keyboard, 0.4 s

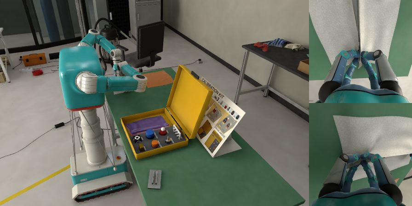R -253 930 1599, -8 97 22, 45 -16 88, 2, tips 0 -9 122, 9 0 122, 0 7 121, -9 0 122. L -311 929 1759, 6 97 -23, -45 -18 -88, 6, tips 0 9 120, 9 0 120, 0 -11 121, -8 0 120. Base. Camera 952, 0 56 83, 100 1 0

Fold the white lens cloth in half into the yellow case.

R> r22 w1 k1 x2 index 0 0 1 L> d1 r22 s2 i1 x6
